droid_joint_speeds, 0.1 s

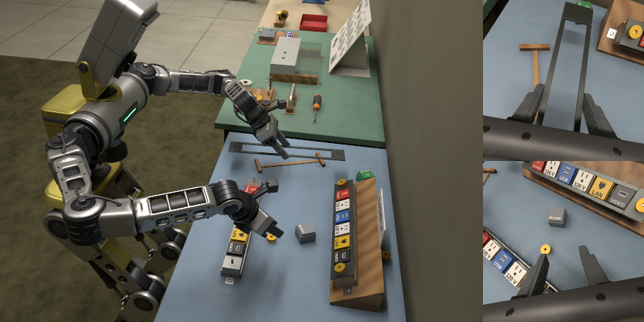R joints 98 54 -96 86 -71 53 -23, 579 -212 947, 41 50 -77, 77 -64 0, 47. L joints 70 41 -66 109 -138 90 66, 548 183 914, 63 9 -77, 14 -99 0, 57. Torso joints 323. Base. Camera 705 -1039 1747, -19 79 -58, 97 25 1

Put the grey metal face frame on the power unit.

[0.00, 0.00, 0.00, 0.00, 0.00, 0.00, 0.00, 0.58, -0.04, -0.17, -0.04, 0.05, 0.48, -0.76, -1.22, 0.72, 0.000, 0.000, 0.000, 0.00]
